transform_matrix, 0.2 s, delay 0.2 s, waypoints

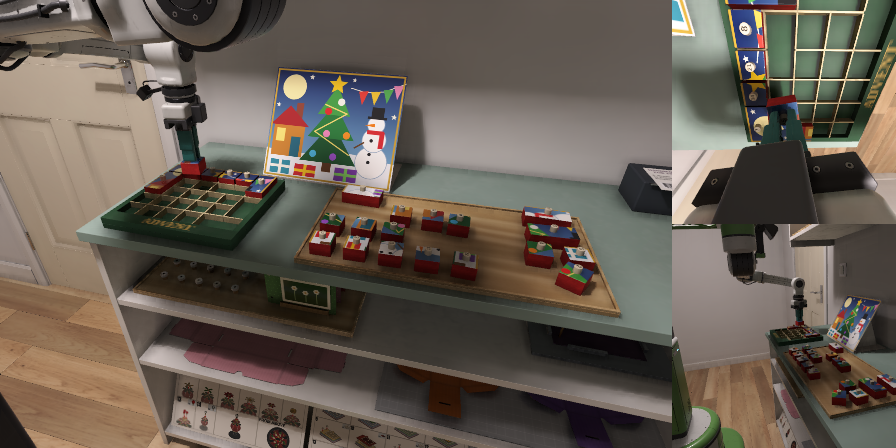R 678 320 106, -1 0 -100, -98 -19 1, 12. Base. Camera -86 -238 467, 82 23 -52, 27 -96 0
matrix: 0.190 -0.982 -0.007 0.678 -0.982 -0.190 -0.002 0.320 0.001 0.007 -1.000 0.106; gripper: 0.012
base: 0.000 0.000 0.000

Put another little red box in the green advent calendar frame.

matrix: 0.007 -1.000 -0.005 0.682 -1.000 -0.007 0.006 0.350 -0.006 0.005 -1.000 0.098; gripper: 0.000
